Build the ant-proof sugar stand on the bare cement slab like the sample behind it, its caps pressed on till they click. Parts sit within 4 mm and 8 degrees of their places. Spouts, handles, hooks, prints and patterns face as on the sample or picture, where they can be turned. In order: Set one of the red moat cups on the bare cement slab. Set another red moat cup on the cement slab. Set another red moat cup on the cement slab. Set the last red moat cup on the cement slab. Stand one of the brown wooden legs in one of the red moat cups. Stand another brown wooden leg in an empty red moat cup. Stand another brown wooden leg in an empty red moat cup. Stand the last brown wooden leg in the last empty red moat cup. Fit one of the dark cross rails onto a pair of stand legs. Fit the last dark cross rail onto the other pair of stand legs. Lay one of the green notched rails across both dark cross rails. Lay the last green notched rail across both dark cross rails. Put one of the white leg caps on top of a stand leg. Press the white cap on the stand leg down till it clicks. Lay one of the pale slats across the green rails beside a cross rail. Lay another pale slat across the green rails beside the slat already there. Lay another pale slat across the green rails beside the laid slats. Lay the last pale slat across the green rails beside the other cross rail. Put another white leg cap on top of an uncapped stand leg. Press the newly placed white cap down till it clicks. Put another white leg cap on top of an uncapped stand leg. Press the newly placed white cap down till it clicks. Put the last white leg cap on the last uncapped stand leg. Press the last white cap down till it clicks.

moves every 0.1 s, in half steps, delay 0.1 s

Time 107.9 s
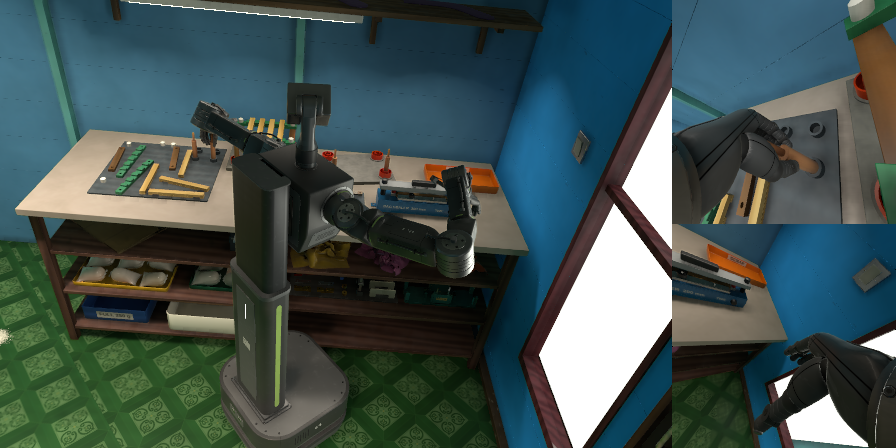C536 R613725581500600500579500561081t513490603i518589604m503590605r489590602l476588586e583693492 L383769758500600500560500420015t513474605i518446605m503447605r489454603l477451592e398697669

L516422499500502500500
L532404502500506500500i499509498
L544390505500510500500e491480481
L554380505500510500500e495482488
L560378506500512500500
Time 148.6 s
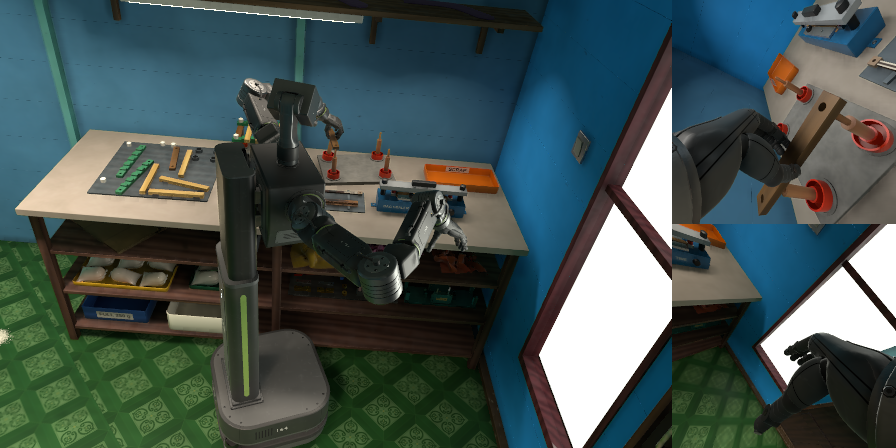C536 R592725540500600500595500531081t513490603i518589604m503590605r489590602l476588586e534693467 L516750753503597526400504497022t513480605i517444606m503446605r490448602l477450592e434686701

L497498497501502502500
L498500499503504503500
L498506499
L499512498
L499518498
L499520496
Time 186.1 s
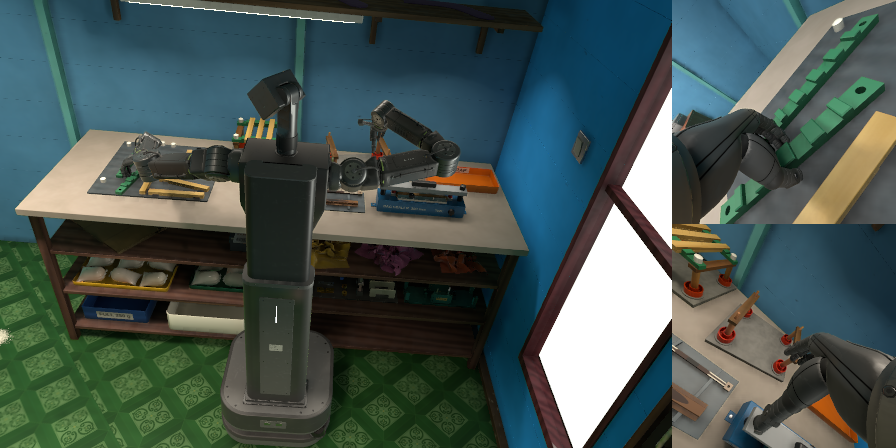C536 R551725694500600500504500600081t513490603i518589604m503590605r489590602l476588586e600693613 L309789713500600500596500474032t512483605i517439606m504439606r490438602l477437592e355730635

Lt500495500i500508500m500506500r500505500l500505500
Lt500500499i500503500m500506500r500505500l500505500
Li500502499m500506499r500505500
Lt500494499i500505499m500501499r500508500l500507500
L500496497t501488498i500507498
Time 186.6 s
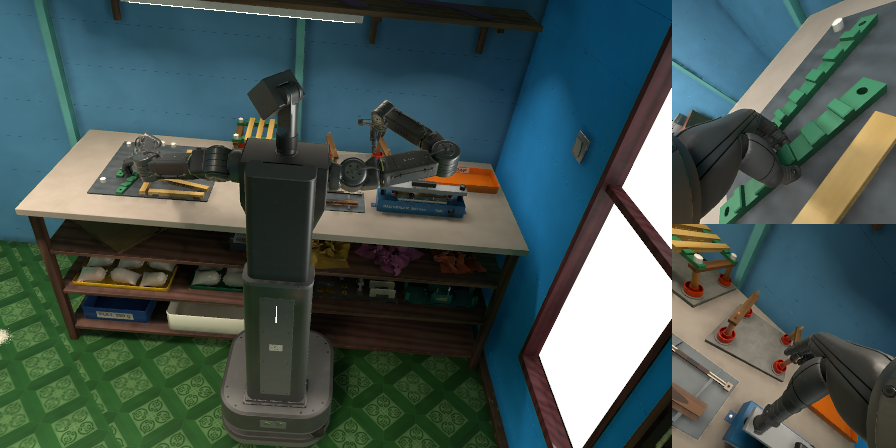C536 R551725694500600500504500600081t513490603i518589604m503590605r489590602l476588586e600693613 L310789713500600500596500474025t512482604i517444606m504445606r490445602l477444592e355730635

L500480497t501487498m500500499
L500458497m500502499r500503499
L502432499r500503499
L502412499e484462495
L500388497
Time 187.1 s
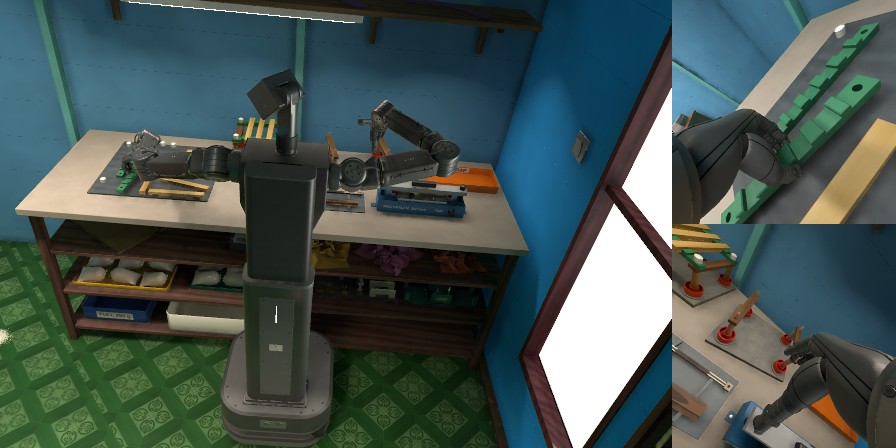C536 R551725694500600500504500600081t513490603i518589604m503590605r489590602l476588586e600693613 L310781713500600501596500474023t513481605i517445606m503446605r489448603l477450592e353726634

L500372497
L500366497
L502370499e491446504
L504384499e491432504
Re498496501 L503402498t499489498e492424503
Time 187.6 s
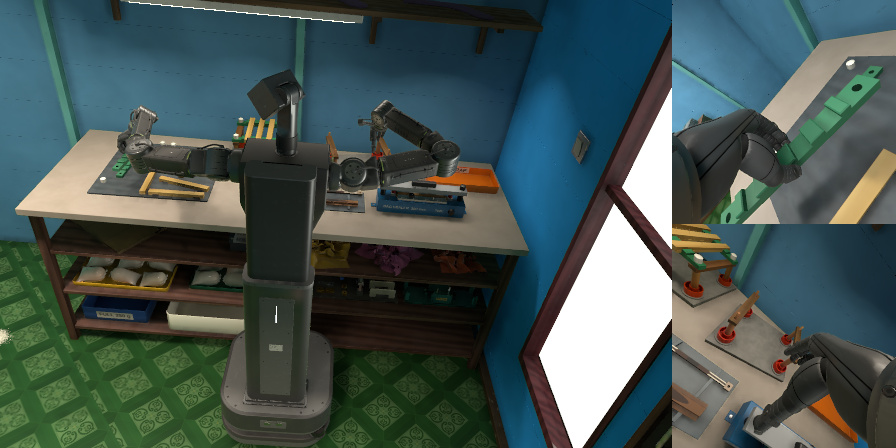C536 R551725694500600500504500600081t513490603i518589604m503590605r489590602l476588586e600693613 L309756714500600501596501473023t513481605i517445606m503446605r489448603l477450592e350714633

L501436494e494446499
Le497468502
hold
L499496498
hold
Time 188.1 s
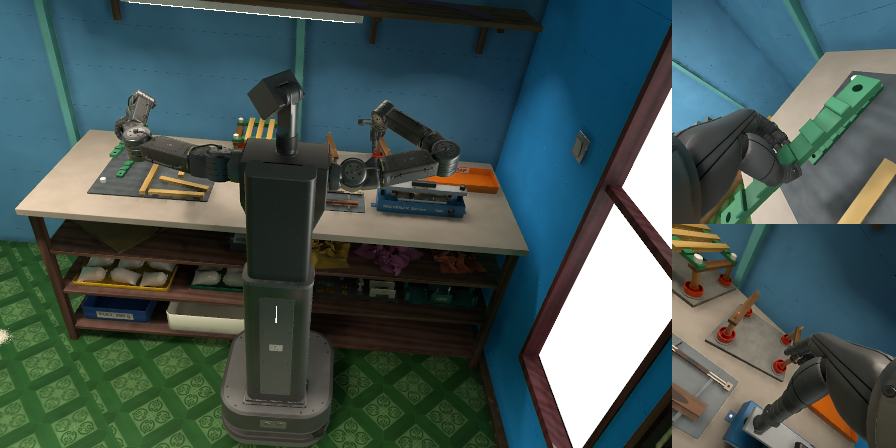C536 R551725694500600500504500600081t513490603i518589604m503590605r489590602l476588586e600692613 L310745713500600500596500474023t513481605i517445606m503446605r489448603l477450592e349707632

hold
Lt498489498m500501500r501504498 B500499497
B499495488
B498489475
Li500505499r500503499 B496483461
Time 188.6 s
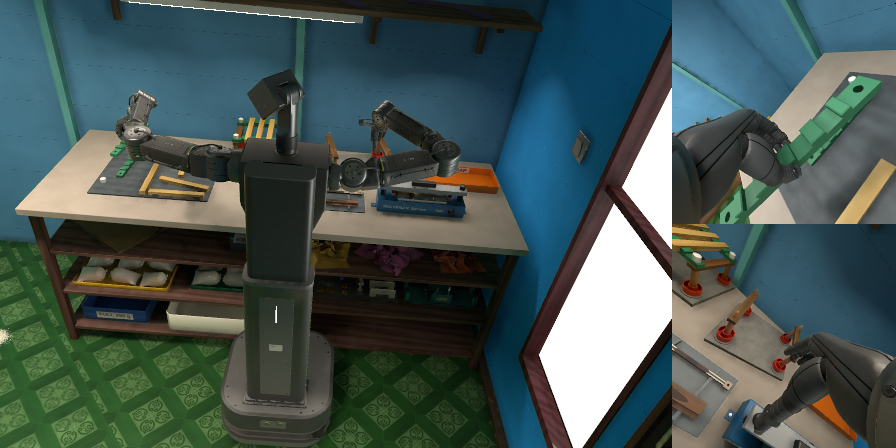C536 R554725692500600500506500600081t513490603i518589604m503590605r489590602l476588586e603692608 L313746717500600500596500471023t513481605i517445606m503446605r490448603l477450592e353707636

B495477449
B494473440
B493470433
B492469428
B492468425
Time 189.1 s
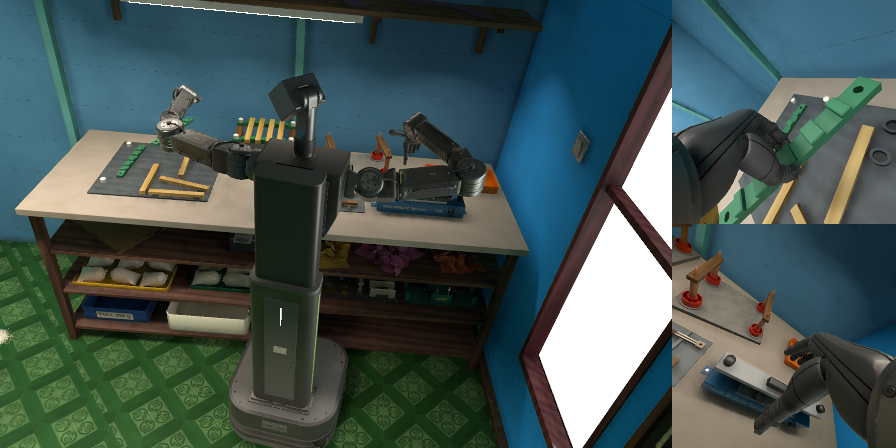C536 R590725667500600500527500596081t513490603i518589604m503590605r489590602l476588586e619693572 L359745743500600500587500451023t513481605i517445606m503445605r489448603l477450592e382707657

B492467425
B492468428
B493471433
B494474440
B495478449
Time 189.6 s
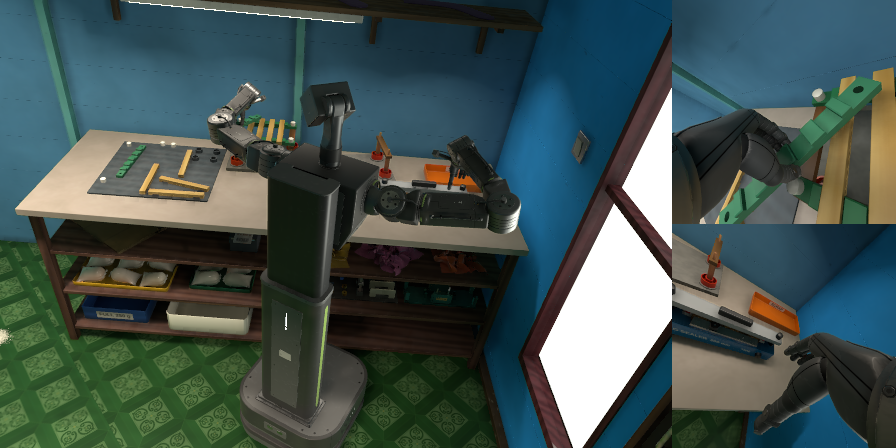C536 R622725630500600500550500587081t513490603i518589604m503590605r489590602l476588586e627693536 L417745761500600501573501432023t513481605i517445606m503445605r489448603l477450592e414707670

B496483461
B497489474
B499494487
B501497492
B503494486
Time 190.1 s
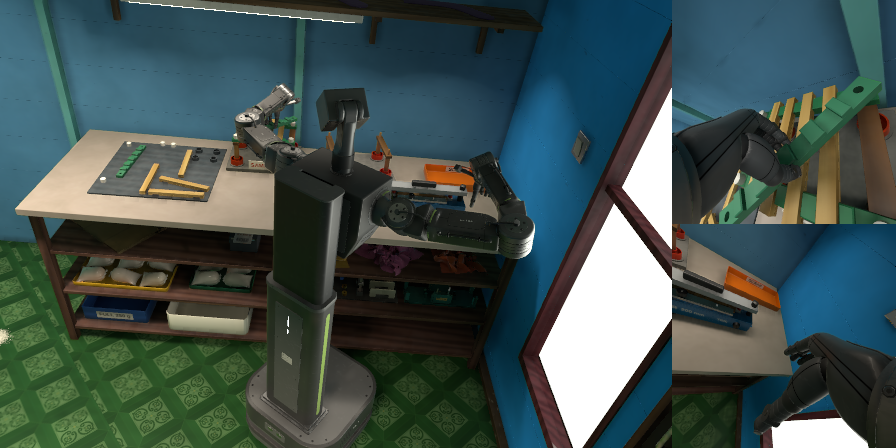C536 R635725607500600500561500579081t513490603i518589604m503590605r489590602l476588586e628692514 L449745764500600501563501423023t513481605i517445606m503445605r489448603l477450592e434707675

B505489473
B507483459
B509478447
B511473438
B512471431
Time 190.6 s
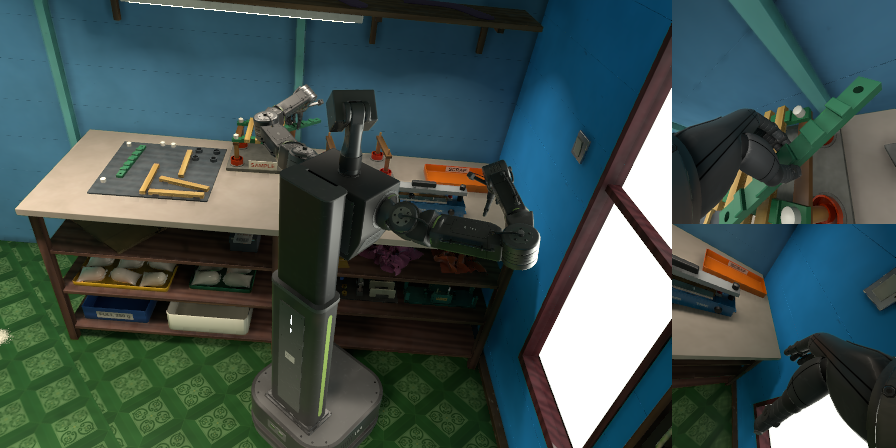C536 R648725587500600500572500570081t513490603i518589604m503590605r489590602l476588586e628693492 L486745768500600500552500414023t513481605i517445606m503445605r489448603l477450592e463707683

B512469427
B512468425
B512468425
B511470428
B511473434
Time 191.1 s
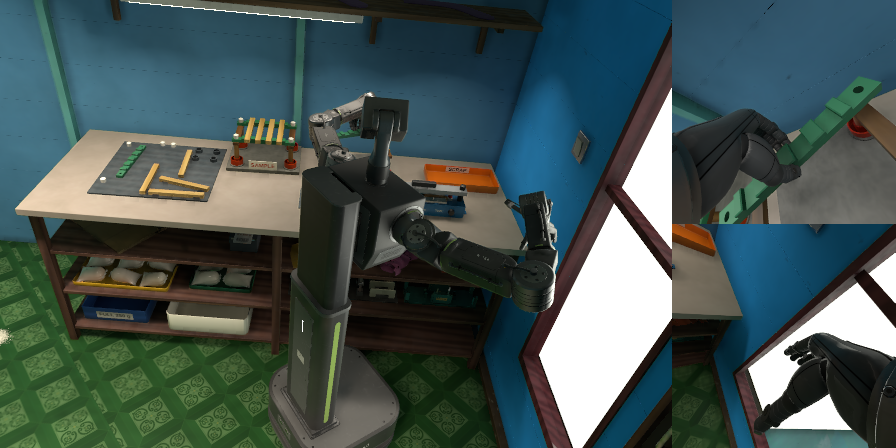C536 R665725546500600500587500550081t513490603i518589604m503590605r489590602l476588586e622693462 L552746761500600500529500404023t513481605i517445606m503445605r489448603l477450592e505707684

B510476443
B508480453
B506485464
B504491477
hold
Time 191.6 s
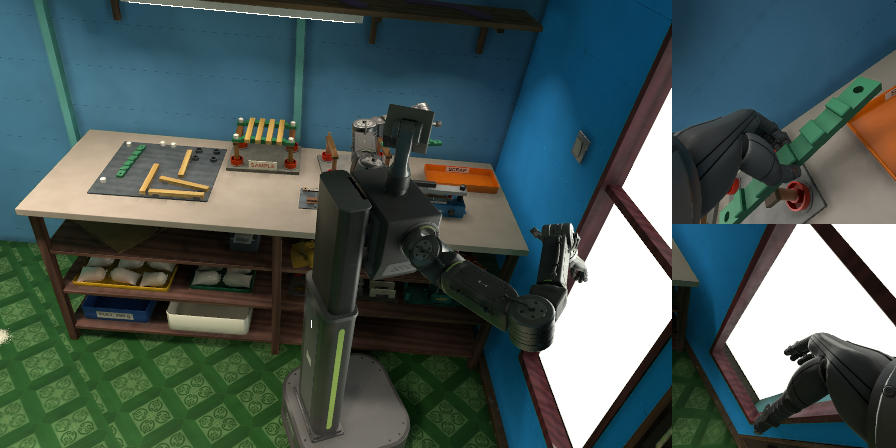C536 R670725510500600500595500532081t513490603i518589604m503590605r489590602l476588586e612693436 L604745743500600501509501400023t513481605i517445606m503445605r489448603l477450592e541707678

hold
hold
hold
hold
hold
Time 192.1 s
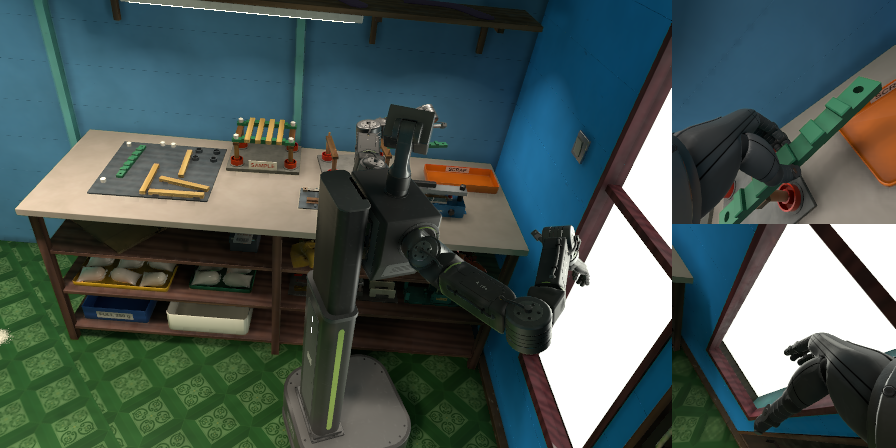C536 R670725508500600500595500530081t513490603i518589604m503590605r489590602l476588586e611692435 L606746742500600500508500400023t513481605i517445606m503445605r489448603l477450592e544707677

hold
hold
hold
L474498497
L450498494
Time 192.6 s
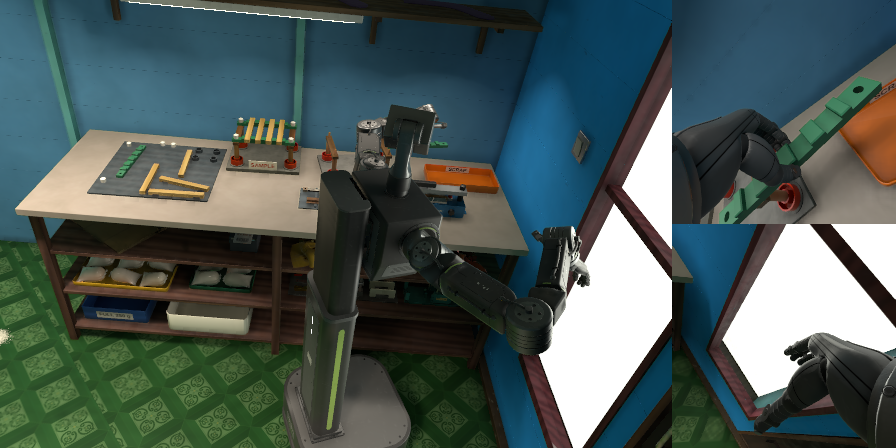C536 R670725508500600500595500530081t513490603i518589604m503590605r489590602l476588586e611692435 L607745742500600500508500400023t513481605i517445606m503445605r489448603l477450592e544707677

L420498493
L400498495
L381500494
L369500494
L362500492
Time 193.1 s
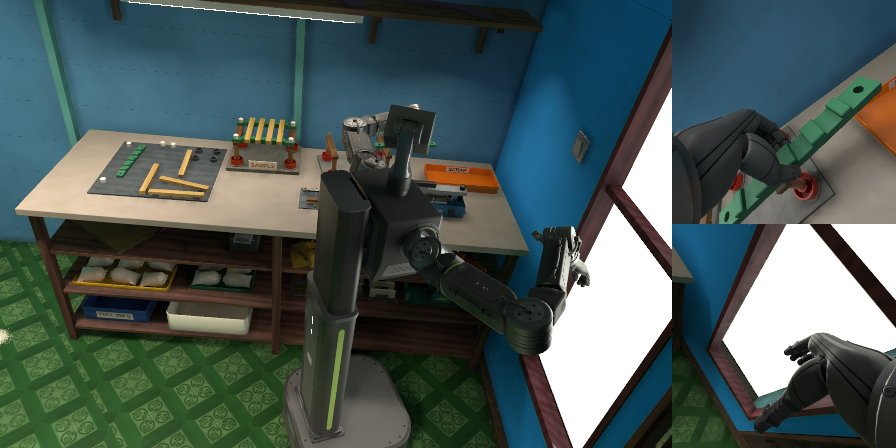C536 R670725508500600500595500530081t513490603i518589604m503590605r489590602l476588586e611692435 L591746741501600501508501400023t513481605i517445606m503445605r489448603l477450592e528705676

L359500490
L359500490498500501500e394476455
L364502491e404484452
L384508491e422488455
L408512494
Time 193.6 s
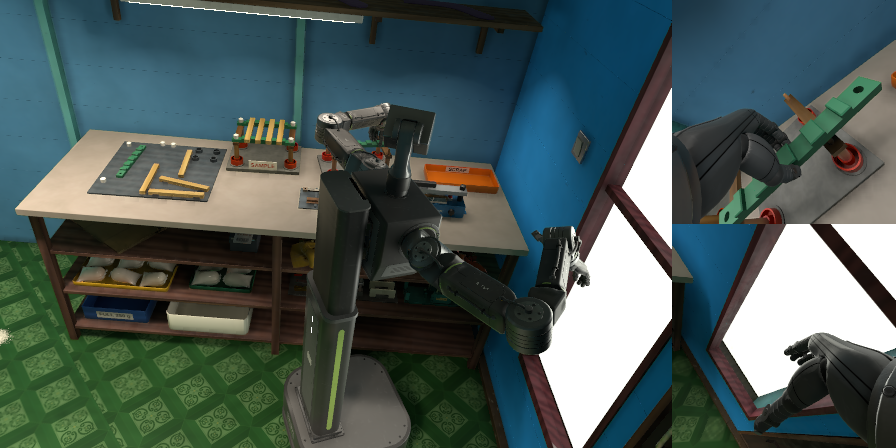C536 R670725508500600500595500530081t513490603i518589604m503590605r489590602l476588586e611692435 L559746740500600501507500400023t513481605i517445606m503445605r489448603l477450592e501699666

L440518495
L463520496
L480514498
hold
hold
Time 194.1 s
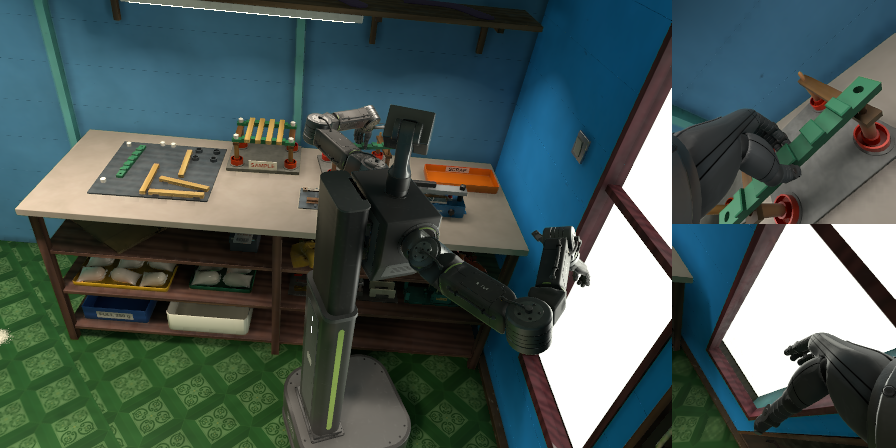C536 R670725508500600500595500530081t513490603i518589604m503590605r489590602l476588586e611692435 L548750739500600500508500400023t513481605i517445606m503445605r489448603l477450592e496698663

hold
hold
L498498501498502499500
L497500503496506499500
hold
L498502501
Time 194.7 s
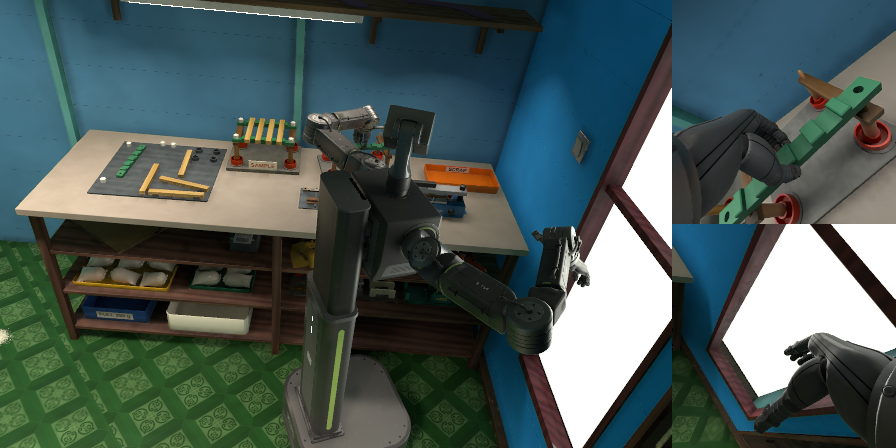C536 R670725508500600500595500530081t513490603i518589604m503590605r489590602l476588586e611692435 L548751740500600499506499400023t513481605i517445606m503445605r489448603l477450592e496699663

L498506499
L499512498t498489497
L499518496
L499520496
L498514499
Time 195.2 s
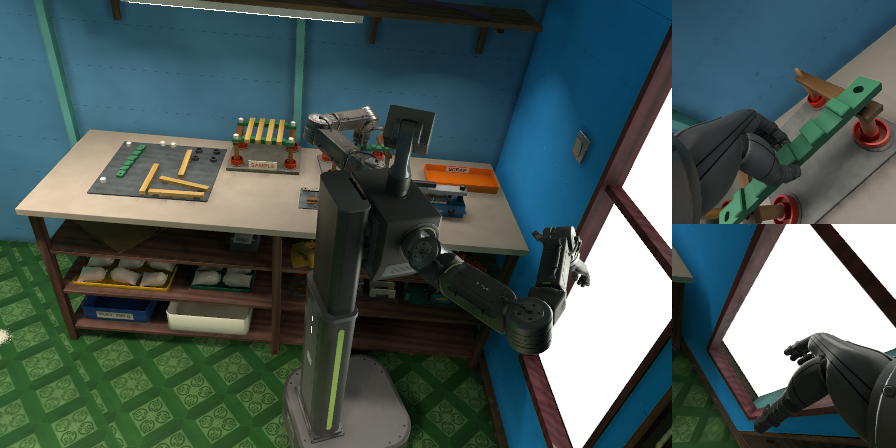C536 R670725508500600500595500530081t513490603i518589604m503590605r489590602l476588586e611692435 L548753740500600498505498400023t512481605i517445606m503445605r489448603l477450592e496699663

L498506499
hold
hold
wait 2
L499504498
L499512498
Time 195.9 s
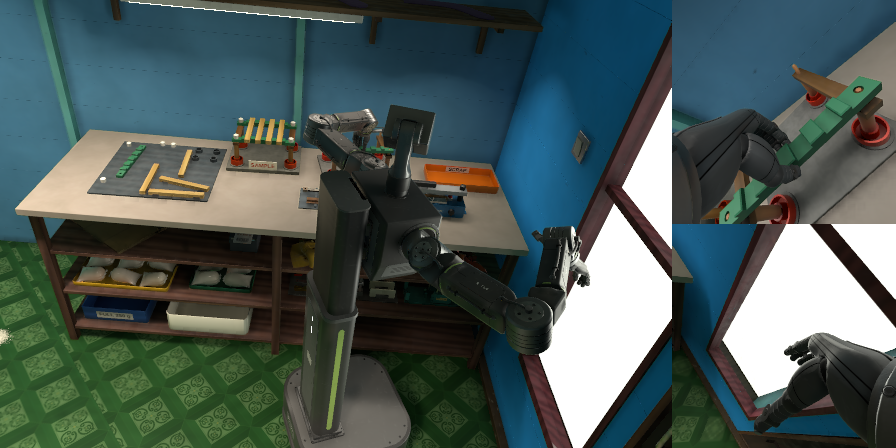C536 R670725508500600500595500530081t513490603i518589604m503590605r489590602l476588586e611692435 L548755740500600498505498400023t512481605i517445606m503445605r489448603l477450592e496699663

L499516498502500499500
L499514498
hold
hold
hold
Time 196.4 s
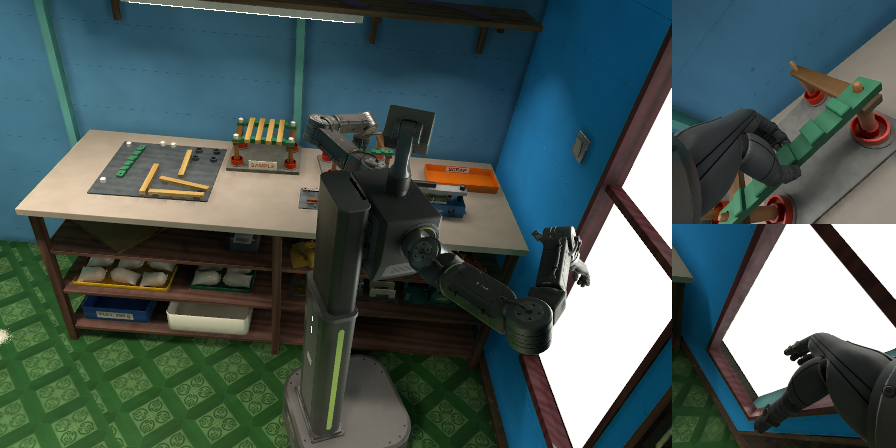C536 R670725508500600500595500530081t513490603i518589604m503590605r489590602l476588586e611692435 L548758740501600499505499400023t512481605i517445606m503445605r489448603l477450592e497699664

hold
L498500499t499494499i500503499r500502499
Lt501500500i500501500m500501500r500501500
Lt500501500i500499500m500499500r500499500l500499500
L499496496t500501500i500498500m500498500r500498500l500498500
L499492498t499502500i500497500m500497500r500497500l500497500
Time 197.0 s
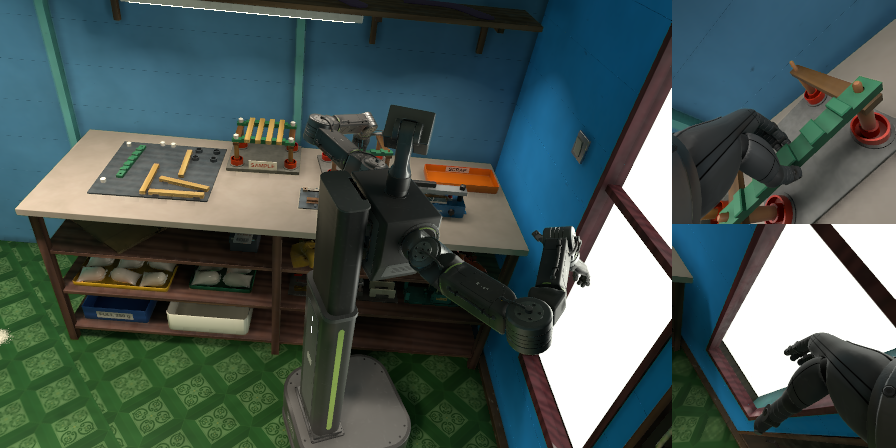C536 R670725508500600500595500530081t513490603i518589604m503590605r489590602l476588586e611692435 L548758740501600499505499400025t513483605i517444606m503445605r489447603l477450592e497699664

L498484499t499503500i500497500m500496500r500497500l500496500
L498472499t500507500i500490500m500491500r500488500l501490500
L497458497t500509500i500488500m500488500r500488500l500486500
L499444496t500506500m500490500l500487500
L499438496i500495499r500493499l500491500
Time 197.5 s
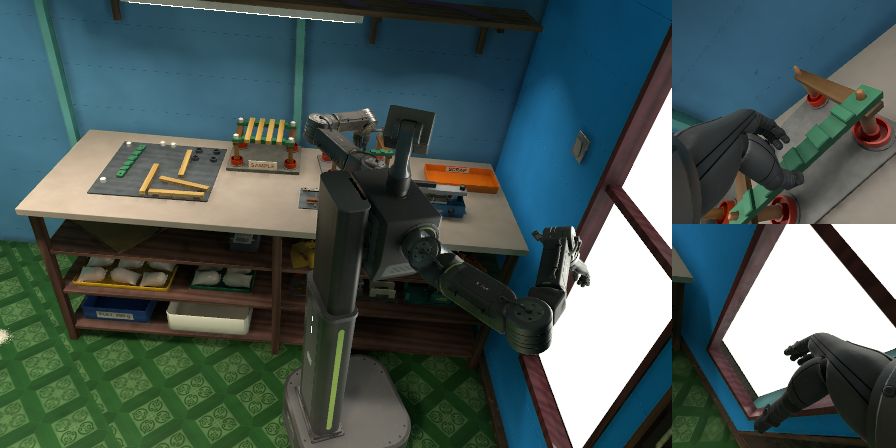C536 R670725508500600500595500530081t513490603i518589604m503590605r489590602l476588586e611692435 L548753740501600499505499400044t512490605i518433606m503434605r489435603l477437592e496698663

L499454498l500494500
L499474498l500496500
hold
hold
L498498499
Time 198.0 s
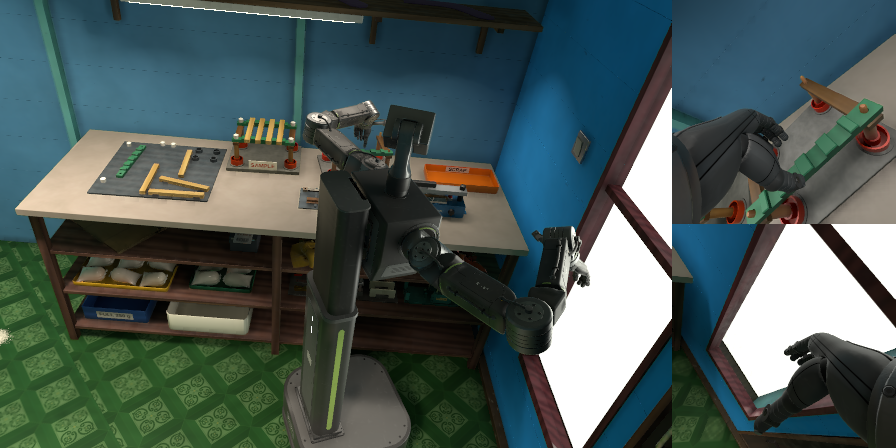C536 R670725508500600500595500530081t513490603i518589604m503590605r489590602l476588586e611692435 L548746740501600499505499400048t512491605i518430605m503431605r489430602l477428592e496698663

hold
B499500500
B496502500
B492504500
B488506500
B484508500
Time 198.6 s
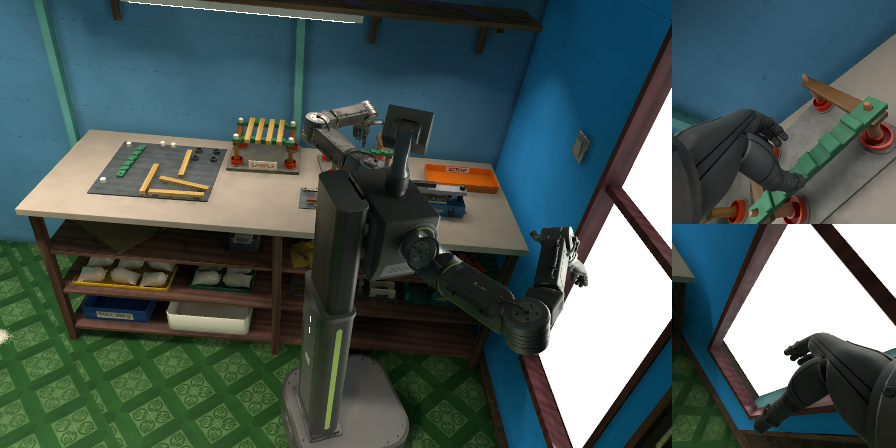C536 R667725508500600500595500530081t513490603i518589604m503590605r489590602l476588586e607692435 L545746740500600499505499400048t512492605i518430605m503431605r489430602l477428592e492697663

B480510500
B476512500
B472513500
B469515500
B465517500
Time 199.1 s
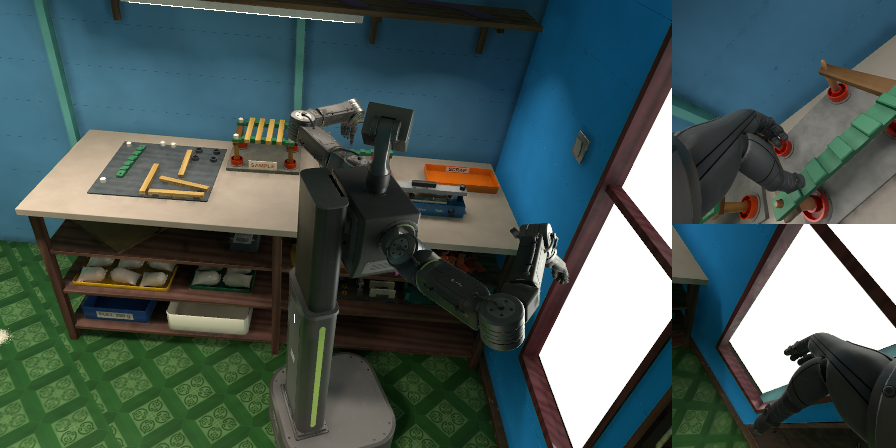C536 R652725510500600500595500530081t513490603i518589604m503590605r489590602l476588586e592692437 L530746742501600499505499400048t512492605i518430605m503431605r489430602l477428592e477697665

B461519500
B458520500
B455522500
B452523500
B449525500
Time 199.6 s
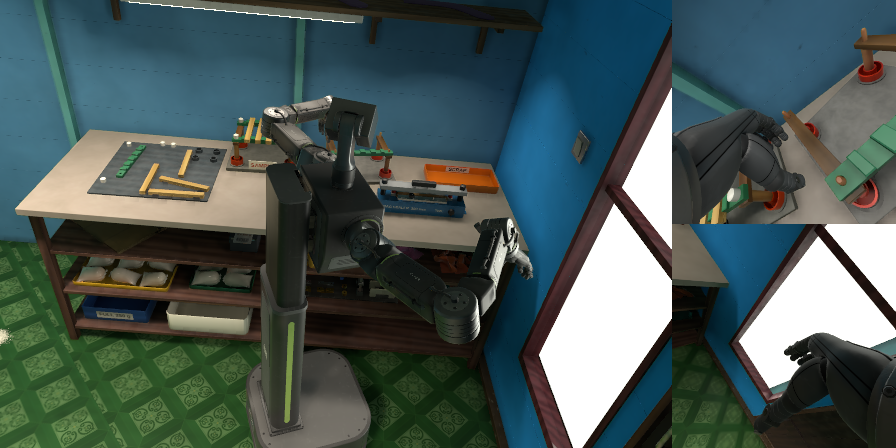C536 R626725514500600500595500530081t513490603i518589604m503590605r489590602l476588586e567692441 L504746746501600499505499400048t512491605i518430605m503431605r489430602l477428592e451697669

B446526500
B444527500
B442528500
B440530500
B438531500
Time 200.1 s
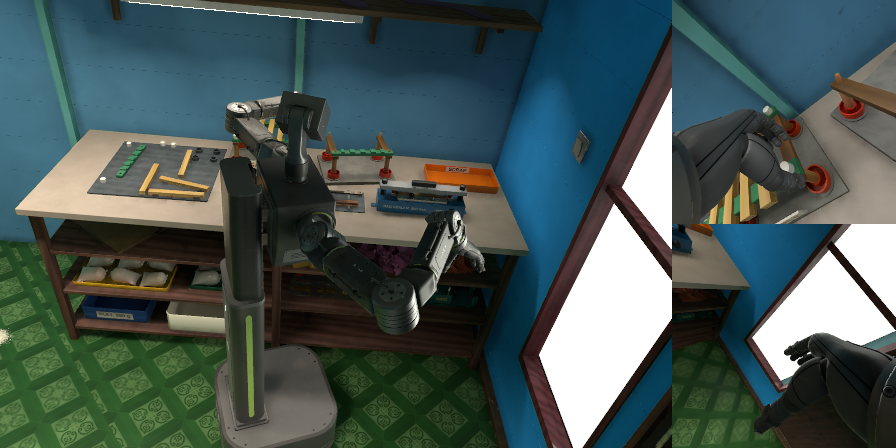C536 R596725518500600500595500530081t513490603i518589604m503590605r489590602l476588586e540692445 L474746751501600499505499400048t512492605i518430605m503431605r489430602l477428592e425697673

B436531500
B435531500
B434532500
B433533500
B432533500
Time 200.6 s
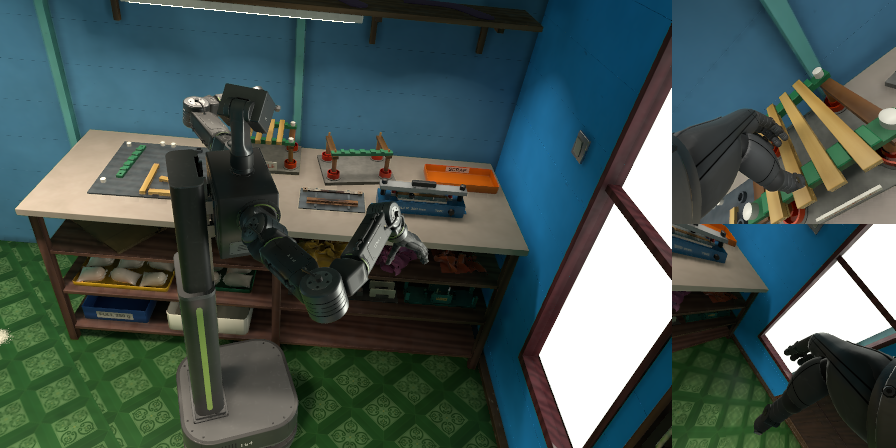C536 R557725524500600500595500530081t513490603i518589604m503590605r489590602l476588586e502692451 L435746756501600499505499400048t512491605i518430605m503431605r489430602l477428592e387698678

B432533500
B432533500
B432533500
B432532500
B433532500
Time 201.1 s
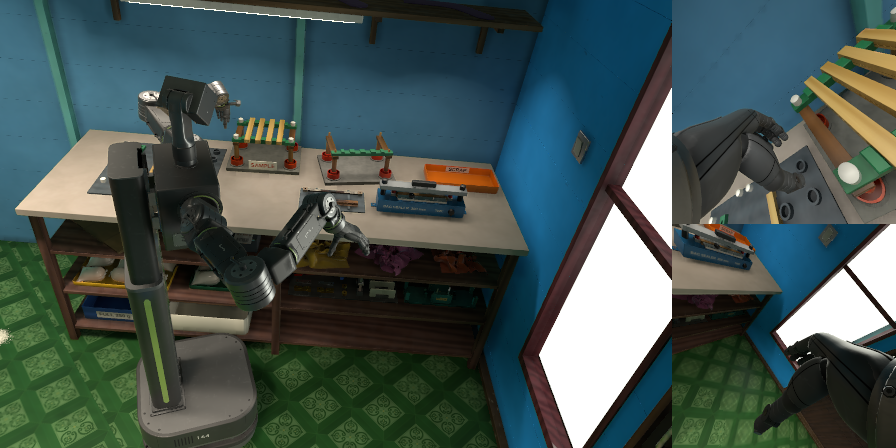C536 R512725531500600500595500530081t513490603i518589604m503590605r489590602l476588586e453692458 L390746763501600499505499400048t512491605i518430605m503431605r489430602l477428592e338698685

B434532500
B435532500
B437531500
B439530500
B440529500
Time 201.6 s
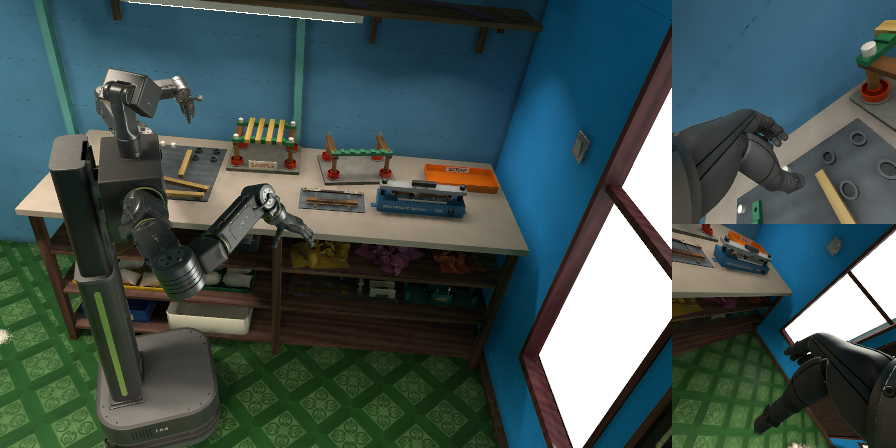C536 R477725536500600500595500530081t513490603i518589604m503590605r489590602l476588586e422692462 L355746768501600499505499400048t512491605i518430605m503431605r489430602l477428592e307698690

B442528500
B444527500
B447526500
B450525500
B453523500
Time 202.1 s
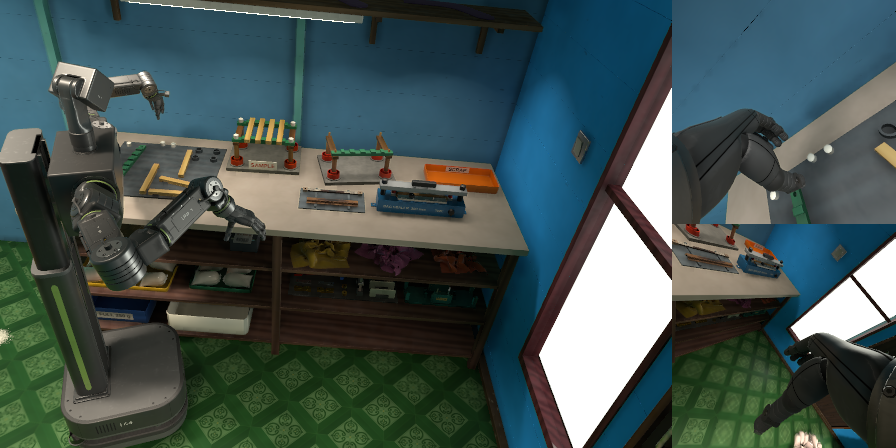C536 R441725541500600500595500530081t513490603i518589604m503590605r489590602l476588586e382692468 L319746773501600499505499400048t512491605i518430605m503431605r489430602l477428592e267698696

B455521500
B458520500
B462519500
B466517500
B469515500
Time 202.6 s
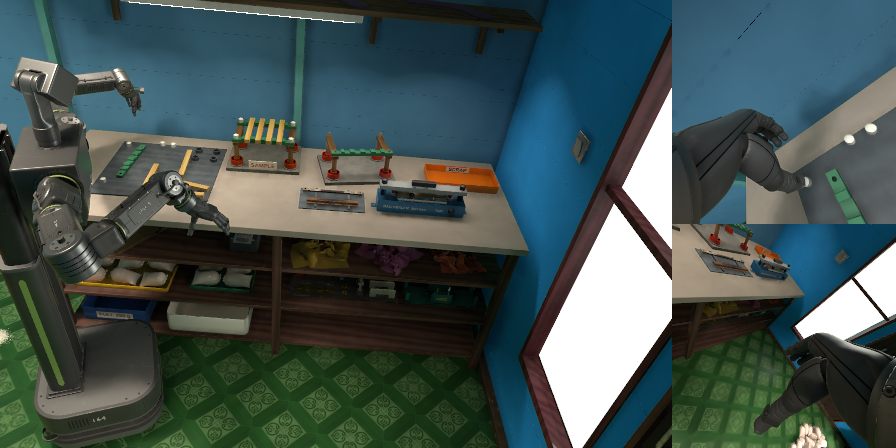C536 R416725545500600500595500530081t513490603i518589604m503590605r489590602l476588586e358692472 L294746777501600499505499400048t512491605i518430605m503431605r489430602l477428592e243698699

B473513500
B477511500
B481509500
B485507500
B489505500
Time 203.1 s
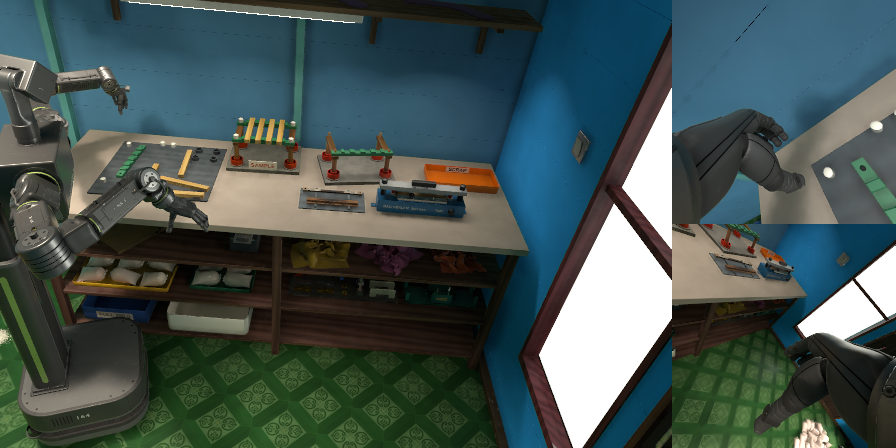C536 R404725546500600500595500530081t513490603i518589604m503590605r489590602l476588586e346692473 L282746779501600499505499400048t512491605i518430605m503431605r489430602l477428592e231698701

B493504500
hold
hold
hold
hold
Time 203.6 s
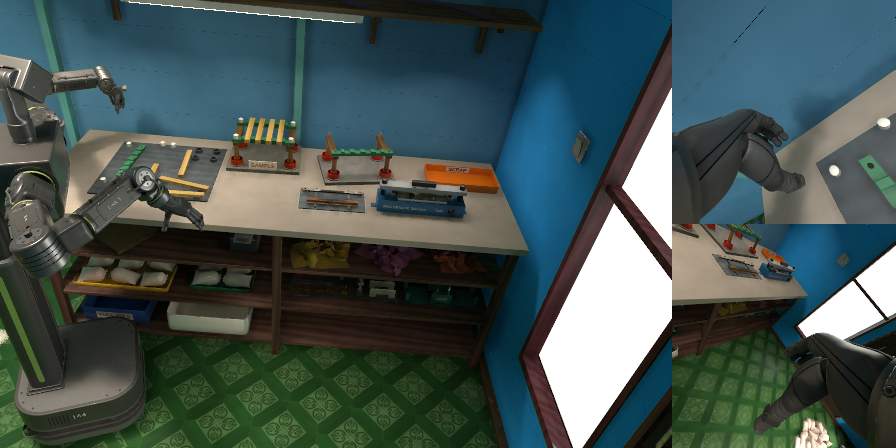C536 R402725547500600500595500530081t513490603i518589604m503590605r489590602l476588586e343692474 L280746779501600499505499400048t512491605i518430605m503431605r489430602l477428592e227698702

hold
hold
hold
hold
L506510484500516500500
L512522469500532500500
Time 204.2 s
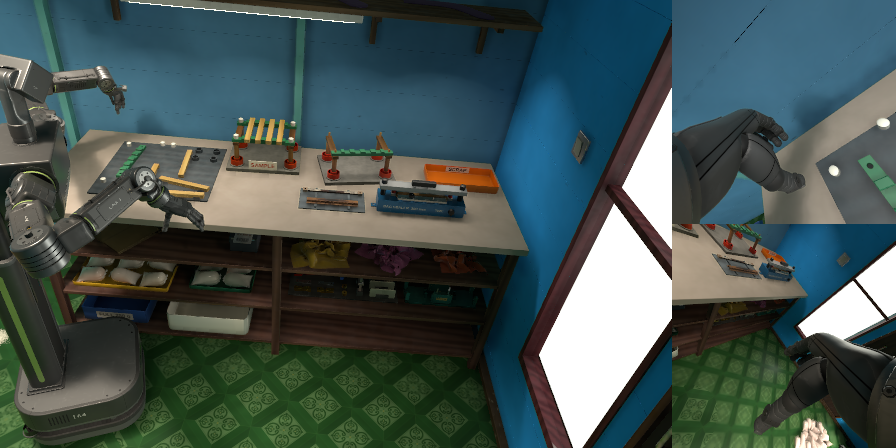C536 R402725547500600500595500530081t513490603i518589604m503590605r489590602l476588586e343692474 L280746779501600499505499400048t512491605i518430605m503431605r489430602l477428592e227697701

L515532460500544500500
L514532458502548499500
L515532460501550498500
L516530462499550498500
L514528464499550498500
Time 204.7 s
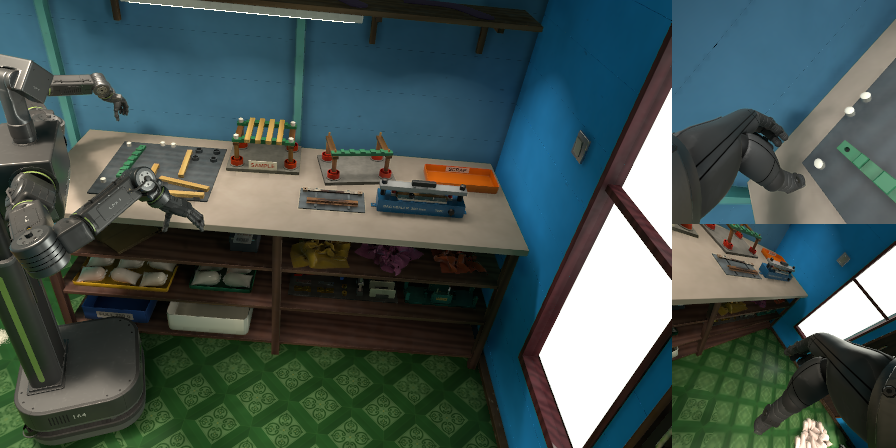C536 R402725547500600500595500530081t513490603i518589604m503590605r489590602l476588586e343692474 L283752772500600499476499403048t512491605i518430605m503431605r489430602l477428592e223697698

L514528464500548500500
L513528467500548500500
L513526467500548500500e489512491
L513526467499550498500e492516494
L513526467499550498500e492520494
